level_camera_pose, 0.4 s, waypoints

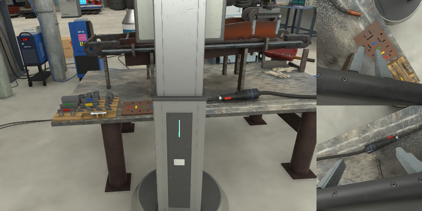R 569 215 1363, 0 100 0, -100 0 8, 110. L 48 323 1389, 0 100 0, -73 0 -68, 23. Base. Camera 678, -1 42 91, 100 4 0
R642554591500600500400500508110 L512581597500600500427500432023 B500500500

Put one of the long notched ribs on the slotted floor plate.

L490600602500600500482500402022
